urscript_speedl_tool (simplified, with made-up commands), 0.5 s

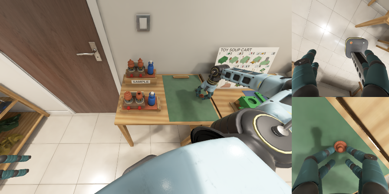R 411 563 443, 0 100 0, 71 0 -70, 26, tips 18 -21 131, 19 21 131, -19 21 131, -19 -21 131. L -404 334 -18, 0 100 0, 88 0 47, 112, tips 19 66 131, 19 -66 131, -19 -66 131, -19 66 131. Base. Head -28 53. Camera 593, 0 80 61, 100 0 0

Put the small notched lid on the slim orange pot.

right: speedl(in_tool([0.000, 0.000, 0.000, 0.00, 0.00, 0.00]), a=5)
right: rq_move(242)
right: set_thumb([0.000, 0.021, 0.000])
right: set_index([0.000, -0.023, 0.000])
right: set_middle([0.000, -0.018, 0.000])
right: set_ring([0.000, 0.021, 0.000])
left: speedl(in_tool([0.000, 0.000, 0.000, 0.00, 0.00, 0.00]), a=5)
left: rq_move(0)
left: set_thumb([0.000, 0.000, 0.000])
left: set_index([0.000, 0.000, 0.000])
left: set_middle([0.000, 0.000, 0.000])
left: set_ring([0.000, 0.000, 0.000])
set_base([0.000, 0.000, 0.000])
set_head([0.00, 0.00])
